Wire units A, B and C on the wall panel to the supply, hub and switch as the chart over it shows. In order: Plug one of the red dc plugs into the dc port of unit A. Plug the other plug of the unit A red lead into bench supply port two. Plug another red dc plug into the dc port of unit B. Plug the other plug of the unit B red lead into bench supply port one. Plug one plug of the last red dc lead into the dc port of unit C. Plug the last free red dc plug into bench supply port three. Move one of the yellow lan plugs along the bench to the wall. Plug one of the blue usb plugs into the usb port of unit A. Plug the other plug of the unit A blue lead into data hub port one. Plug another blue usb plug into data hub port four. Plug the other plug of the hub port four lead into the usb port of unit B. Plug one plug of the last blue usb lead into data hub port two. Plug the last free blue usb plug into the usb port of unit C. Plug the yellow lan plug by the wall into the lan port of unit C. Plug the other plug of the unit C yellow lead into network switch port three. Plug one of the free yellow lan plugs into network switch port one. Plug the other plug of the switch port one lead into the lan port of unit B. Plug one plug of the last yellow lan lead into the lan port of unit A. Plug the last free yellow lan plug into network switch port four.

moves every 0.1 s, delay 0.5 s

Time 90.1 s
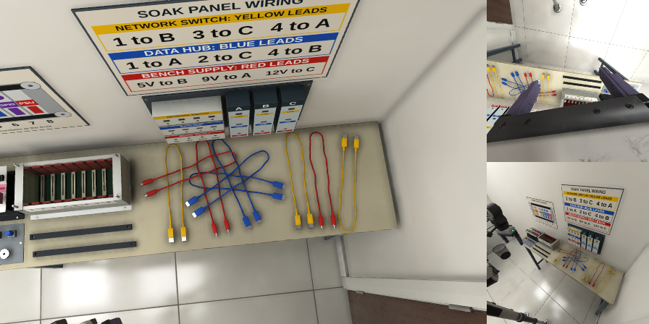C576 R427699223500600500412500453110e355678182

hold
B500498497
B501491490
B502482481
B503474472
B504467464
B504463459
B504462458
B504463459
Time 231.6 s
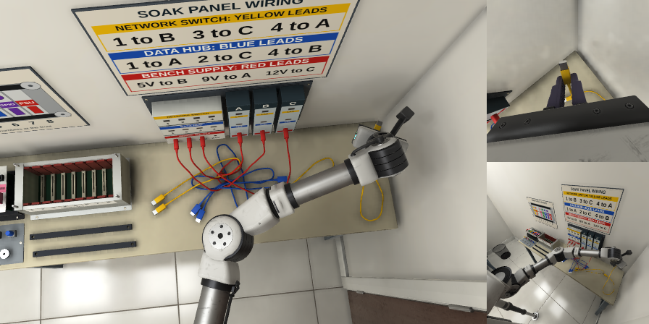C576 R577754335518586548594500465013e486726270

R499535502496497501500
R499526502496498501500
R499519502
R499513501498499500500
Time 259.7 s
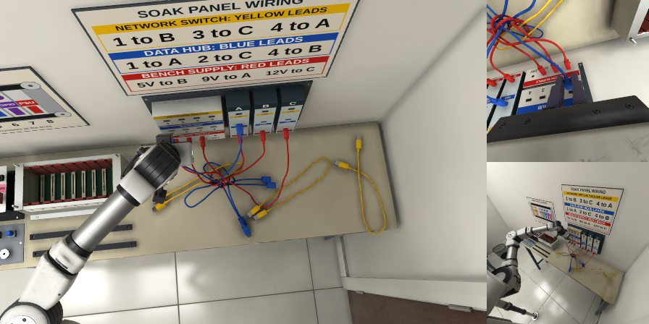C576 R453746325497591542400500492015e397706231

R499500508501500500500
R499501510503500500500
R499501511
hold
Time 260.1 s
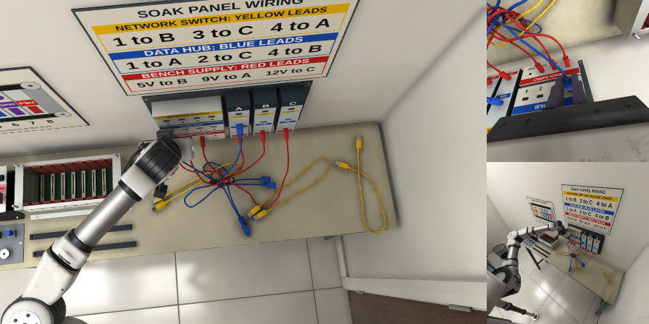C576 R453747328496590543400500491015e398706233

hold
hold
R499500507
hold
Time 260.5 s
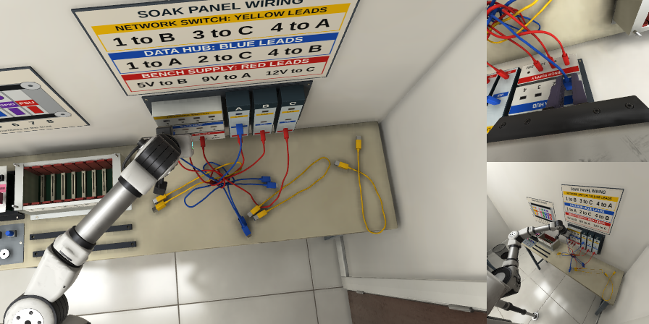C576 R453747330496590543400500491015e399707234

hold
R499501509503500500500
R498501510
R498501511
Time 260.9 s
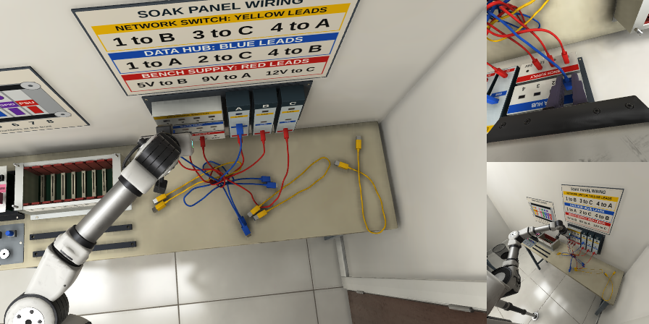C576 R453747331496590544400500491015e399707234

R498501510
R499500505502500500500
R500500501500500500500
R500500499
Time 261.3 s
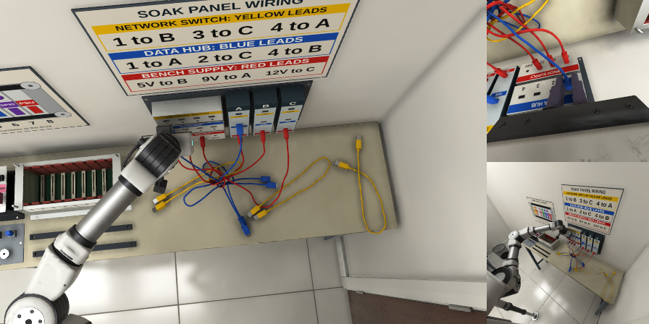C576 R452747331497590544400500491015e400707234

R500500498
R500500498
R500500498499500500500
hold
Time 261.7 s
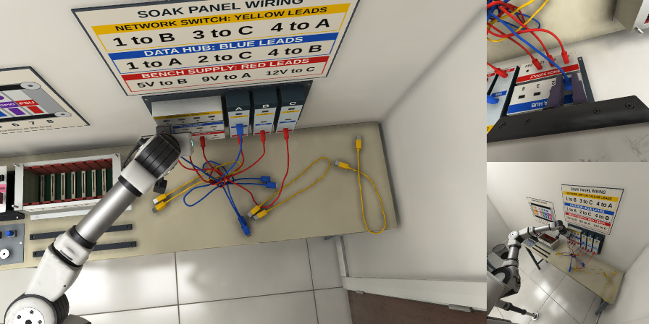C576 R452747331497590544400501492015e399707234

hold
R500500498499500500510
R500500498499500500509
hold
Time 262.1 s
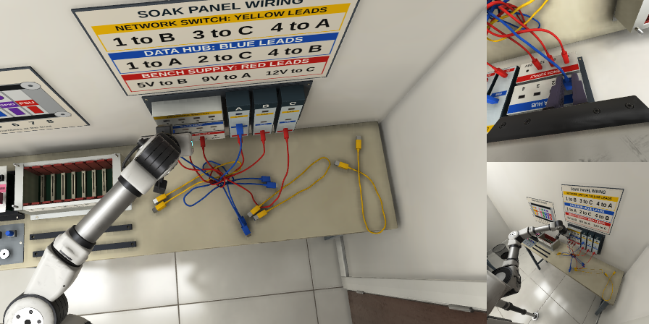C576 R452747331497590544400501491015e399707234

hold
hold
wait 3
R500496497
R501491493
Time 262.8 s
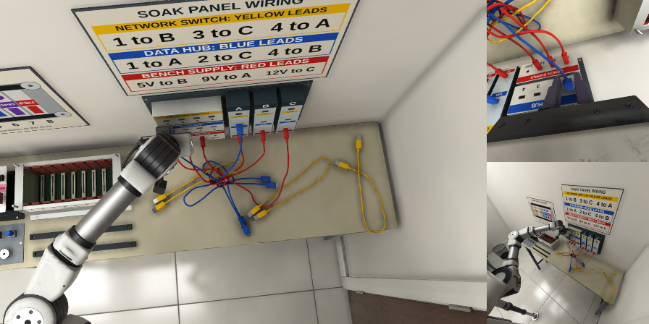C576 R452747331497590543400501491024e399707234

R504483489500501500500
R508476486500503500511
R520473484500509500500
R535474482500516500500
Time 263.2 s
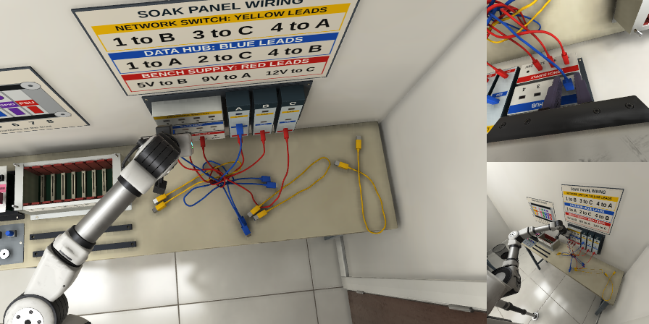C576 R452747331497590543400501491024e399707234

R550479483499522500500
R558487484499526501500
R561500487499528501500
R560513489499528500500
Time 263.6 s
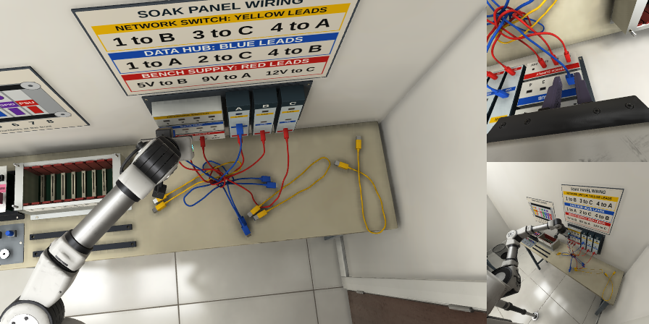C576 R454740327498590543400501493024e399703232

R556528491499526500500
R550539493499524500500
R542549496500520500500
R536556498500517500500
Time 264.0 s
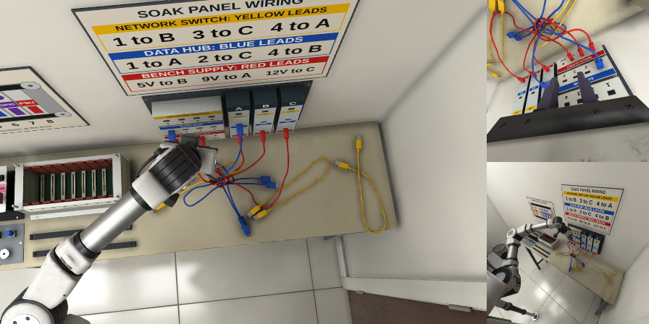C576 R473732319509590542402500522035e402700235

R529560499500514500500
R523560500500511500500e510534513
R517555501500507500500e507532509
R512547502500505500500e507527507
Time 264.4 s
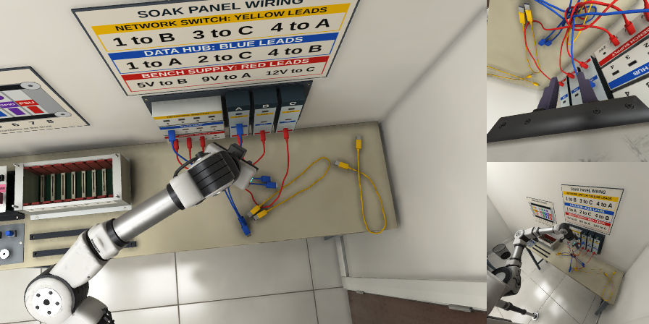C576 R496742315523591534418500557035e409707245

R507533502
R503520501
R501507501500500500500
R500502500
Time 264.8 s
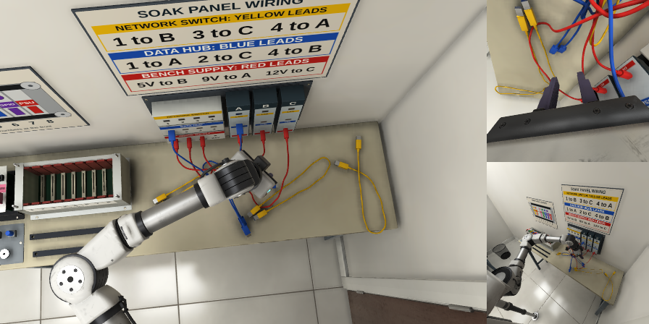C576 R509766314530591528432500573035e413720251

hold
hold
R503506505500502501500
R507514510499505501500
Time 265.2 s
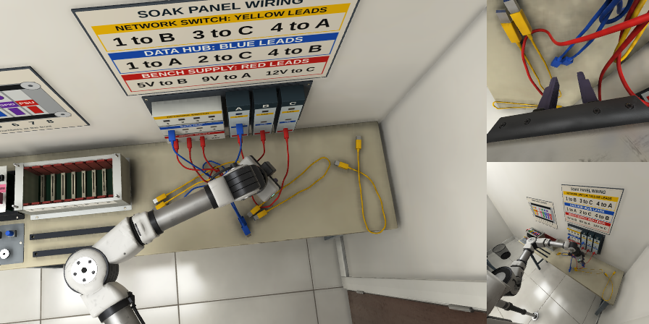C576 R512781315531591527435500576035e415729253

R508519512498506501500
R507520510499505501500
R506517507499503502500
R504513503
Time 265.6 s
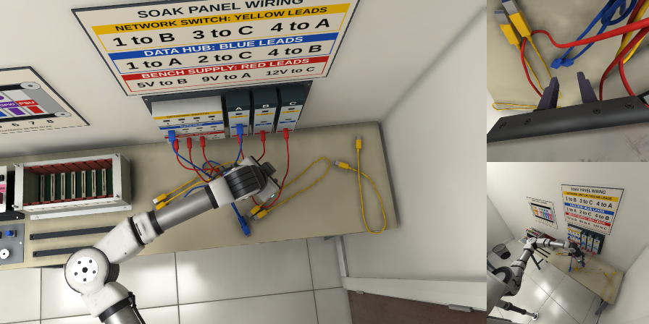C576 R512781315531591527435500576035e416729254

R501508498499501501500
R499504493499501501500
R497501491499500502500
R494500490498500504500
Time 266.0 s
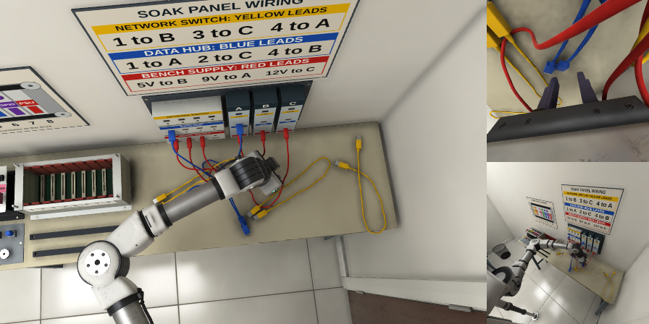C576 R516789319531592523441500581035e420732257

R490500491496500505500
R488500492495500506500
R488500494496500505500
R490500495497500504500
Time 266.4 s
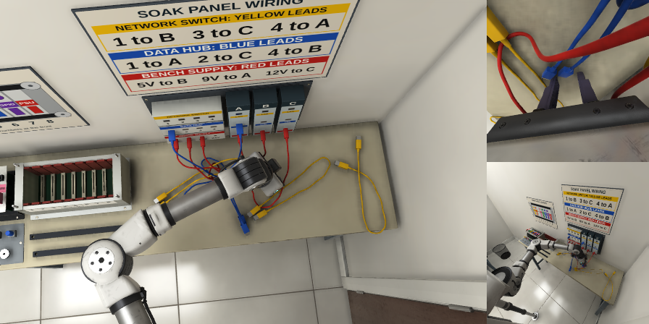C576 R516792318530593521442500582035e422733258

R494500497498500503500
hold
hold
hold
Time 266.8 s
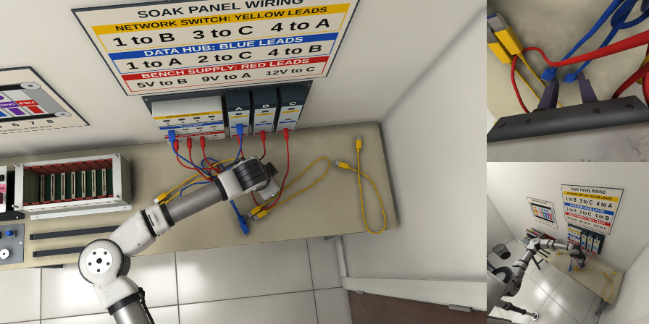C576 R512792315523596516442500581035e421731257

hold
R500500500500500500465
hold
hold
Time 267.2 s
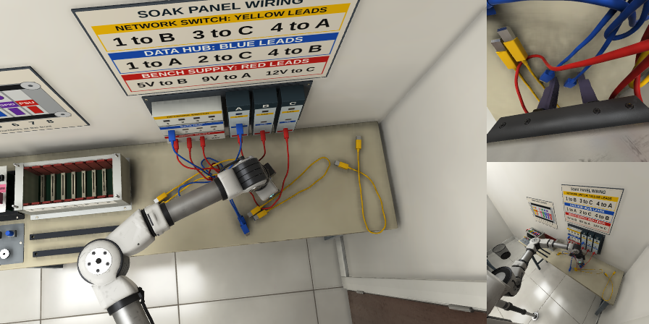C576 R510792314519597514442500581035e421729257

hold
hold
hold
hold
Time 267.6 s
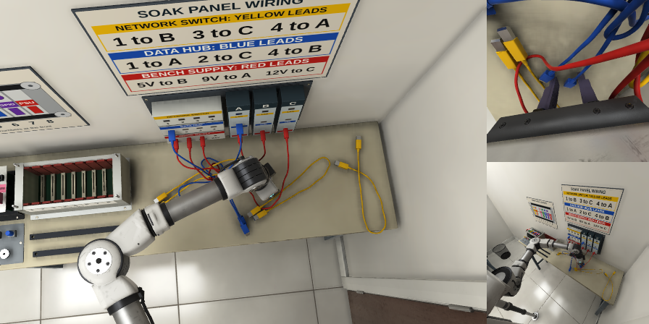C576 R510792314519597514442500581035e421729257

hold
hold
hold
R500495500
